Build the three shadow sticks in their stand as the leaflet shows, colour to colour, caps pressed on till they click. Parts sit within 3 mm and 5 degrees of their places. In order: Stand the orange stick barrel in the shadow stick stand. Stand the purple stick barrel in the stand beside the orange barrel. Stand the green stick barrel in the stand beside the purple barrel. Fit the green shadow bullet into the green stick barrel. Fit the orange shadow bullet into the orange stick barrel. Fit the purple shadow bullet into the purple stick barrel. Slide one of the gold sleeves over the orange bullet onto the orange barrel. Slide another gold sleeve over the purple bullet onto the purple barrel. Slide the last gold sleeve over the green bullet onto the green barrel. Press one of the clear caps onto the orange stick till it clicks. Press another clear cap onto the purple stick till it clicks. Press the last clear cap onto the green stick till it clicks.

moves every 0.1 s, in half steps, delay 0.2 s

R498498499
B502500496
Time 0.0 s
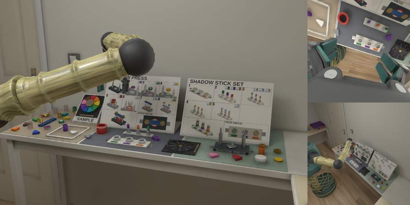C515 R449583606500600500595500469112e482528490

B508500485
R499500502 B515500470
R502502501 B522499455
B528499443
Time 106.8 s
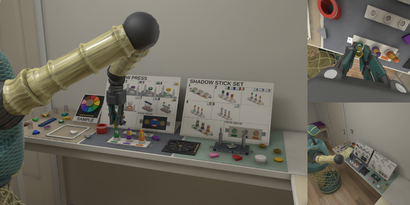C515 R451617601495600502594506466017e486509496

R500510500
R498508499
R500510500
R500512500
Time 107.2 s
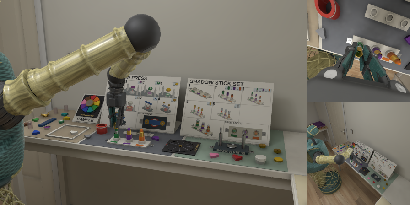C515 R451619601495600502594506466017e486510496

R499510502
R499510502
R500510500
R498510499
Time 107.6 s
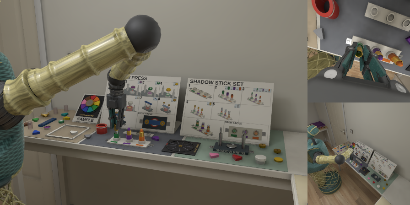C515 R452622601495600502594506466017e487511498

R498510499
R500510500
R500510500
R499510502
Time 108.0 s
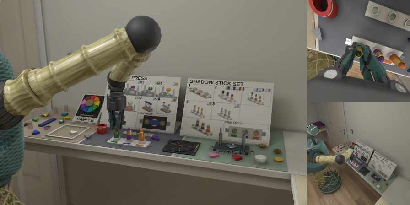C515 R451624601495600502594506466017e487512498

R499510502
R500508500
hold
R498504499
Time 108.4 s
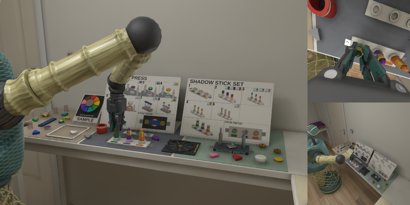C515 R452626601495600502594506466017e487512499

hold
hold
R500500500500500500500
hold
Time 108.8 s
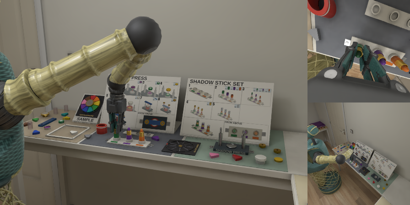C515 R452626601495600503594505466017e487512499

hold
hold
R499500502500500500529
hold
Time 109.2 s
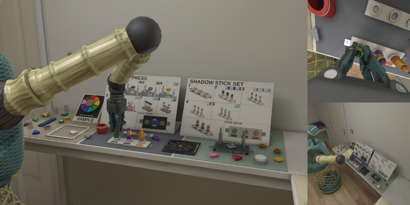C515 R452626601495600503594505466017e487512499

hold
hold
hold
hold
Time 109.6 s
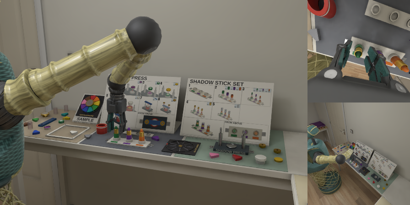C515 R452626601495600503594505466046e487512499

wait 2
R498488499
R498474499
R494450504
R486434511e488476488
R464436529e486470515
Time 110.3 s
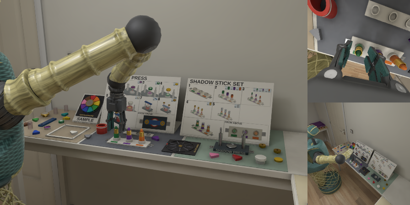C515 R451623601495600503594505466046e486509498

R441452547502500501500e480464550
R426468562503500499500e477462575
R417482566504500497500e475468588
R417494566e473474596
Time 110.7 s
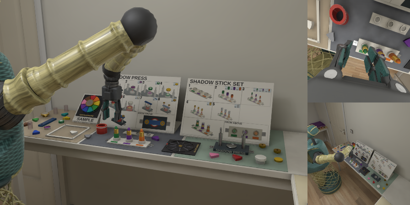C515 R442610609495600504594506466046e482502507

R417500566503500499500e470476599
R418504569505500498500e466480597
R418506569505500498500e464484596
R420506572505500498500e459488598
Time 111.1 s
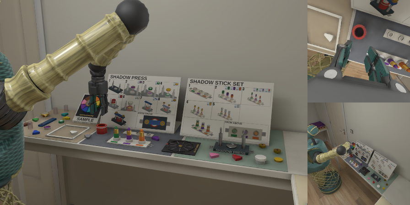C515 R425609623498600506594504466046e475496528

R426506575505500498500e456490594
R427506578505500498500e454494594
R430504579505500498500e452498590
R433506583505500498500e448500588
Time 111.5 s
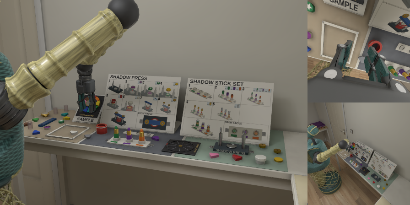C515 R408610639500600509594503466046e465494549

R437506585505500498500e447504586
R440504587507500499500e447508581
R441504589508500497500e446512578
R445506591e444516578
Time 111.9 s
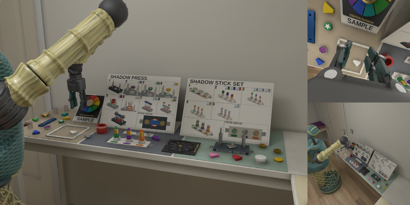C515 R394611657502599512594502466046e453494568

R446506594505500498500e444520575
R449504595506500496500e444522570
R451504592506500496500e443526568
R453506593505502498500e443528566
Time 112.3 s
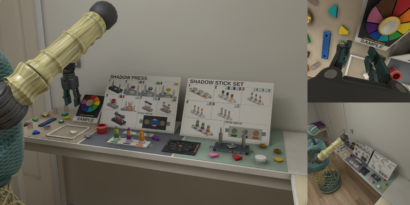C515 R382612677504599516594502466046e441499585

R454506595505502498500e442532565
R455508598505500498500e441536562
R454512595506500496500e440542560
R454514594
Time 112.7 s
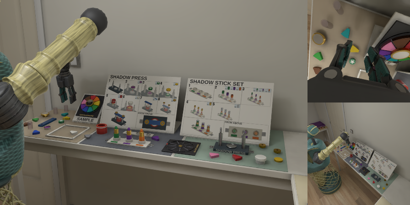C515 R372613697506598518594501466046e428506599

R456520594505500498500
R462526586505500498500e442552552
R467532573505500498500e459568547
R479532548e486566533
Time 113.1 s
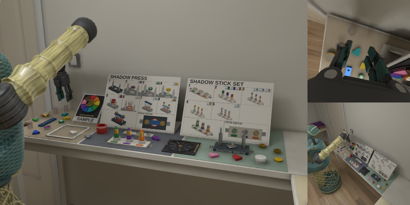C515 R362617717507598521594500466046e414517611

R492528525e498544517
R500514509
R502504501
hold
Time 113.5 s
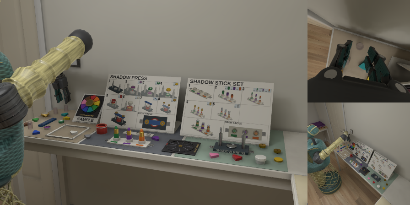C515 R357623726508597522594500466046e411527616

hold
hold
R500500500
hold
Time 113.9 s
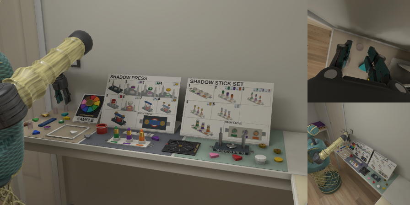C515 R357623726508597523594500466046e412527616

R503500499
hold
hold
hold
R502512505
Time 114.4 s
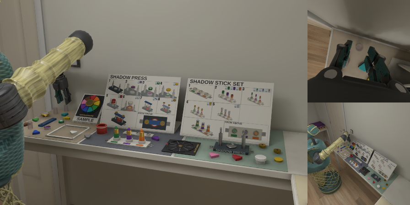C515 R358623726508597523594500466046e412527616

R504524511
R505536513e505542512
R505538513e514556511
R505534509e511546510
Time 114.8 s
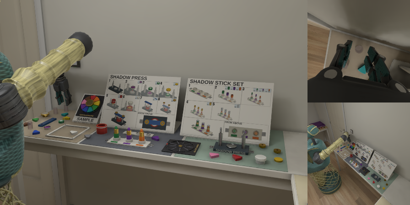C515 R359627728508597522594500466046e412531618

R503526508e502526505
R500518504e498512504
R499512502e500506500
hold
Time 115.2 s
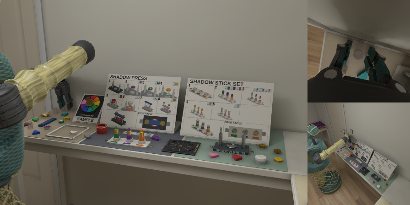C515 R359634729508597522594500466046e413538619

hold
R500498500500500500465
hold
hold
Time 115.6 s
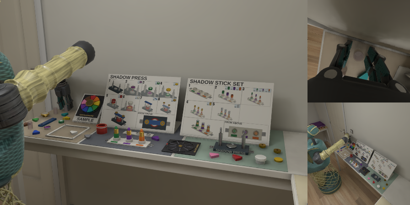C515 R359634729508597523594500466046e413539619

hold
hold
hold
hold
hold
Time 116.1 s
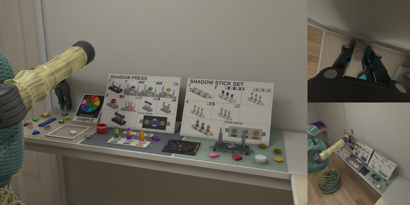C515 R359634729508597523594500466025e413539619

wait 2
R498486499
R499470497
R504450491
R509440478e524460478
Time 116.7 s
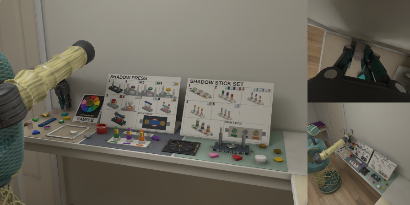C515 R359631729508597523594500466025e413537619

R520440450e547446463
R530452424500500500500e561438452
R538464407e568436442
R538476403e566444441
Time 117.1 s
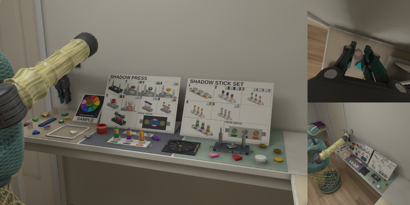C515 R363620719508597524594500466025e422525611

R539484401e566450438
R539490401e561456439
R541494398e559460438
R542494400498500499500e556462436
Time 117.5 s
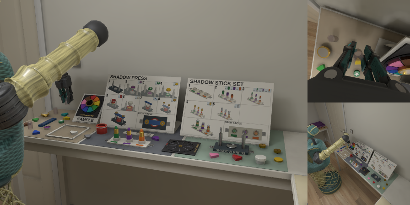C515 R371616698508597524594501466025e435513598

R542496400e554466435
R544496401e553468432
R545496402e552472430
R547498403e552474425
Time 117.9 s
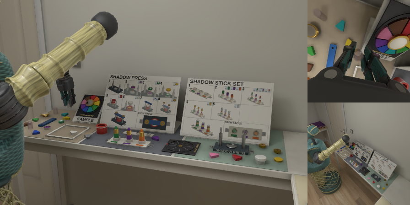C515 R380614677508597524594500466025e447505584

R551498405e551478423
R554496406e550480420
R556496407e550484415
R558496408e548486410
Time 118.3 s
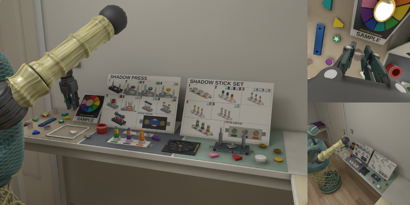C515 R391614656508597524594501466025e458500567

R561496412e547490407
R564496413e547496403
R568496415e545500398
R570496416e544504392
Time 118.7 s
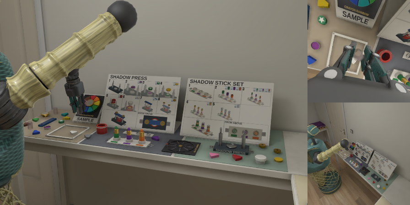C515 R403612637507597524594501466025e469498547

R574494420e541508389
R577494424e536512384
R580496428e533518382
R584496432499500497500e528522383
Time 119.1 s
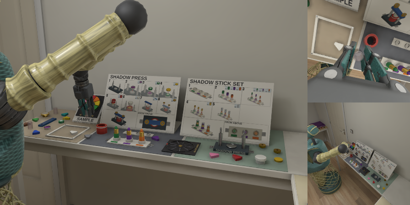C515 R418611620507597523594501466025e478499522

R588494438e524526383
R592494443e520532385
R596494449e514536389
R599494452e509538395
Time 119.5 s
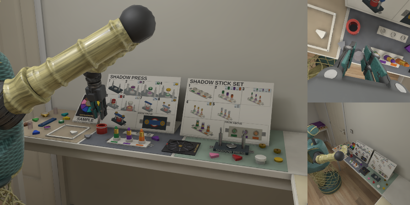C515 R437610606507597523594501466025e484505496

R600494460e505538407
R602492465e503536417
R603496470e502538428
R605500471e501538438
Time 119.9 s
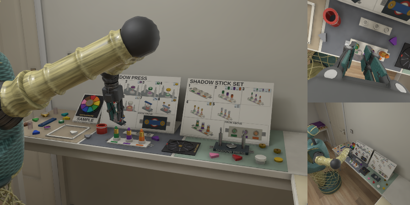C515 R458608597507597523594501466025e485514475

R597508474e501534452
R585516477e501532461
R556524485
R528522493
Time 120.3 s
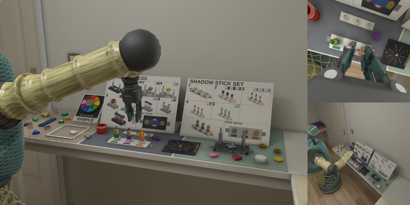C515 R478610591507597523594501466025e486522463

R510514498
hold
hold
hold
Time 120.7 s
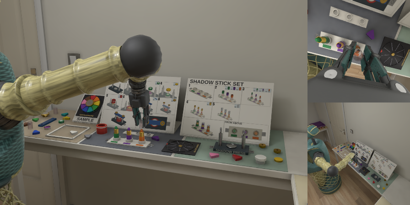C515 R482613590508597523594500466025e486524462

hold
hold
R497498501
R496498503
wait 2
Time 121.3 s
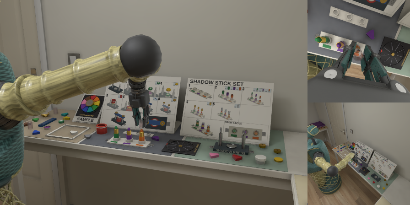C515 R482613590508597523594500466025e486524462

hold
R499502502
R497506505497500501500
R497508505496500500500
R498508504
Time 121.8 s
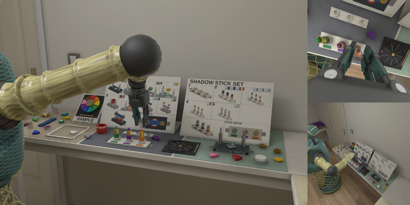C515 R482614590508597523594500466025e486523464

R499510502
R500510500
R500510500
R497510501
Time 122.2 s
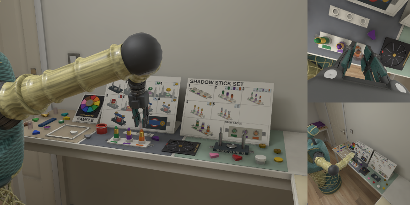C515 R482616591508598521594500466025e487523465

R497510501
R499510502
R499510502
R500508500
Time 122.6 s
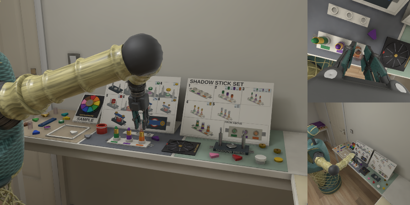C515 R482618591508597521594500466025e487523466

R498508499
R498510499
R499510502e504510500
R499510502
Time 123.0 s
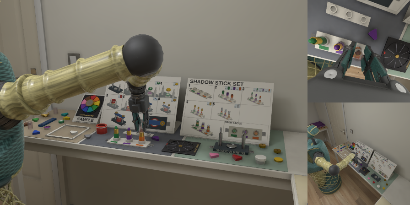C515 R482620591508597521594500466025e488524467

R500510500
R498510499
R497510501
R499510502
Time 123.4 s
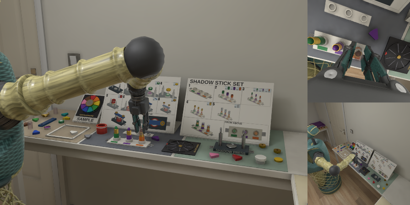C515 R482623591508598521594500466025e488526467

R500508500
R500504500
hold
hold
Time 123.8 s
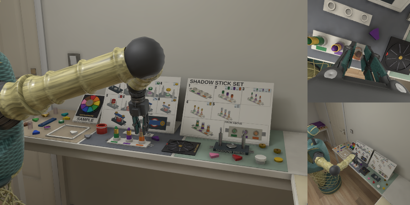C515 R482624591508597521594500466025e488526467

hold
R500506500
R500510500
R500514500
R500518500
R500520500
R500522500499500502500
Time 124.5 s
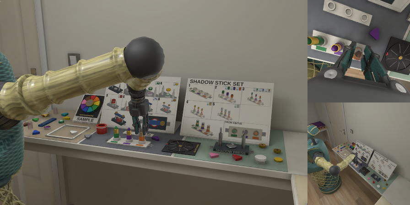C515 R482624591508597521594500466025e488526468

R500526500
R500530500
R500532500
hold
R500528500
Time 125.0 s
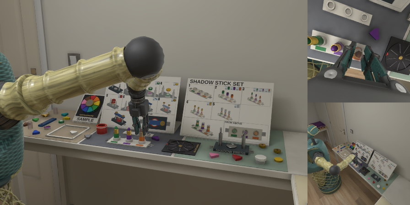C515 R482625591508597521594499466025e489526468

hold
hold
R502502501500500500500
hold
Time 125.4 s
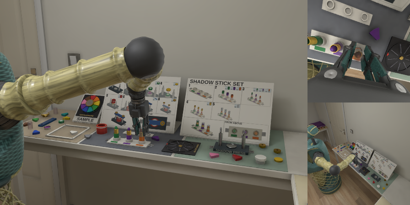C515 R482625591508597521594499466025e489526468

hold
R499502502
R499500502
hold
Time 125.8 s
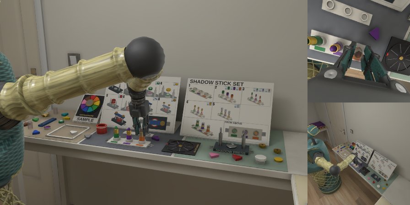C515 R482625591508597521594499466025e488525468

hold
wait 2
R500500500500500500521
hold
hold
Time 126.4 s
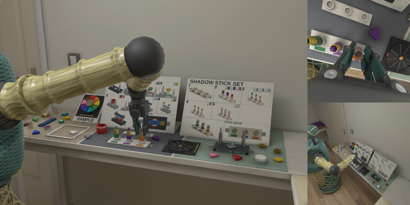C515 R482625591508597521594500466027e488525468

hold
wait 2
R497500501499500502500
R497494501
R497464501
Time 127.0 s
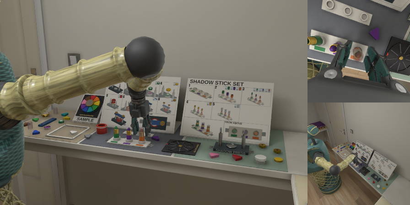C515 R482625591508597521594500466046e488525468

R496436500
R486430497e486482482
R471442499e489482486
R444462510497500501500e493472514
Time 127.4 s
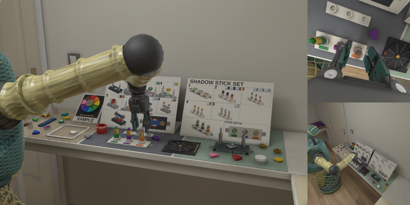C515 R481616591507598521594500466046e486522465

R416476521e495460542
R401488534497500501500e498458564
R399494538497500501500e498458577
R399502538496500503500e496458587
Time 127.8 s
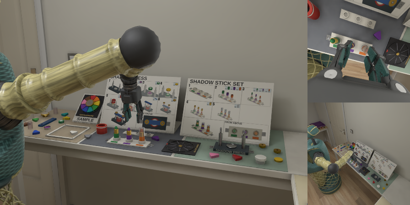C515 R468609594507598520594500466046e485514472

R401506539496500503500e493460592
R400508540496500503500e489462599
R398510541496500505500e487466605
R399510542496500505500e484470606
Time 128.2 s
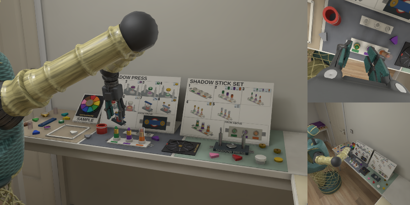C515 R447609602507598517594499466046e483505493

R402508541496498503500e479474608
R402510541496498503500e473476609
R400510540496500503500e468480611
R400508540496500503500e465482610
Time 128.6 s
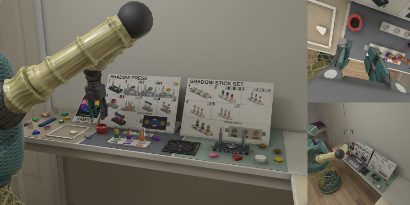C515 R425611611505599514594500466046e478498516

R400508540494500504500e461486608
R401508543e456490608
R401508543496500503500e452494603
R403508540496500505500e450496598
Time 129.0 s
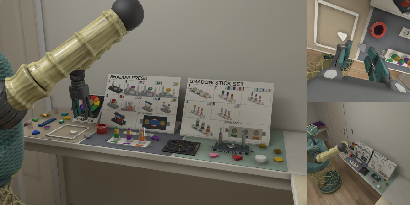C515 R404613620504599509594499466046e469495540

R403510540496500505500e446500596
R402510541496500503500e444502593
R402508541496498503500e440506591
R400508540496498503500e438508586
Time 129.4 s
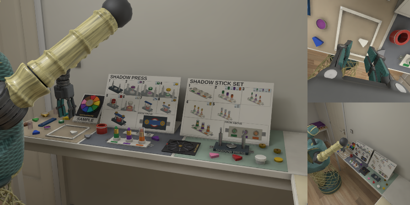C515 R383615628503600506594500466046e457494562

R403508540496500503500e437512583
R403512540496500503500e434516581
R403512540e432516576
R403514540498500504500e429520572
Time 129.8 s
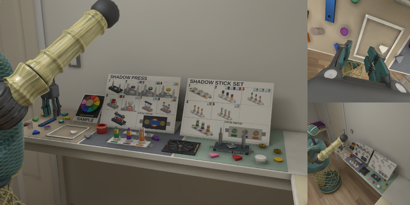C515 R362617637502600503594499466046e442496581

R404514538496500503500e429522568
R410518534e432526562
R420522532499500502500e438524554
R445520522e455518538
